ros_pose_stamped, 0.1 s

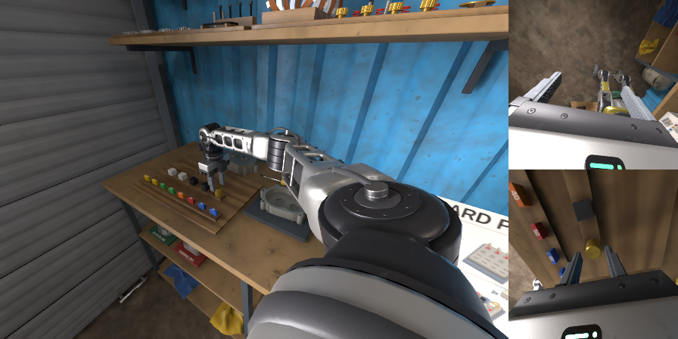R 517 -496 72, 0 0 -100, 0 -100 0, 42. L 340 301 354, 0 0 -100, 0 -100 0, 110. Base. Head -58 32. Camera 87 -76 507, 45 -72 -53, -85 -53 0
right_pose: {position: {x: 0.5169, y: -0.4963, z: 0.0719}, orientation: {x: -1.000, y: 0.002, z: 0.000, w: 0.001}}
right_gripper: {position: 0.0420}
left_pose: {position: {x: 0.3395, y: 0.3006, z: 0.3542}, orientation: {x: 1.000, y: 0.000, z: 0.000, w: 0.000}}
left_gripper: {position: 0.1100}
base: {forward: 0.0000, left: 0.0000, turn_left: 0.000}
head: {pan: -1.013, tilt: 0.559}

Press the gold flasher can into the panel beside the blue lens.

right_pose: {position: {x: 0.5169, y: -0.4963, z: 0.0526}, orientation: {x: -1.000, y: 0.002, z: 0.000, w: 0.001}}
left_pose: {position: {x: 0.3396, y: 0.3005, z: 0.3542}, orientation: {x: 1.000, y: 0.000, z: 0.000, w: 0.000}}
base: {forward: -0.0001, left: 0.0000, turn_left: 0.000}
head: {pan: -1.011, tilt: 0.559}
